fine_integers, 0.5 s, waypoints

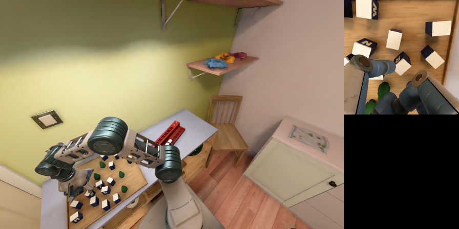R 473 315 897, 0 0 -100, 75 66 0, 32, tips 0 -26 158, -23 0 98, 0 25 158, -21 0 125. Base. Camera 6 108 1577, 61 -50 -62, -64 -77 0
47335,31466,89657,-12892,-28639,-66,3210,0,-2647,15753,-2327,0,9822,0,2462,15784,-2108,0,12452,0,0,0

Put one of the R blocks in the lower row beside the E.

47276,31440,85228,-12880,-28620,56,3184,0,-2715,15711,-2312,0,9790,0,2488,15812,-2088,0,12433,3,0,3
